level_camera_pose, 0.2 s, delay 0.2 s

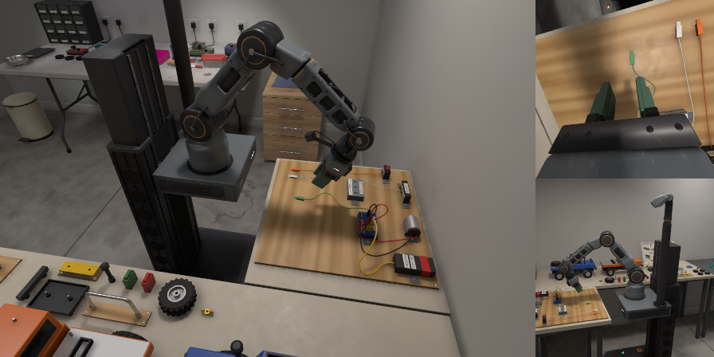R 151 594 736, -47 88 11, 22 -1 98, 34. Base. Camera 707, 0 63 78, 100 1 0
R538648434453588511522499598034 B500500500

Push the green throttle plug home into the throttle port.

R531653438430569517524500597034
